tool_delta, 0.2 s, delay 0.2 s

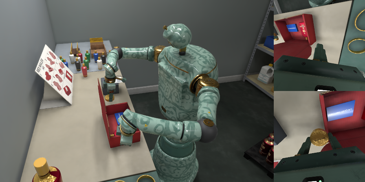R -170 751 1054, -9 100 -1, 29 2 -96, 58. L -49 699 645, -13 91 40, -7 40 -91, 0. Base. Camera 875, 0 56 83, 100 -1 0

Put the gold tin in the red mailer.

R482587521499499500496 L500500500500500500501 B500500500
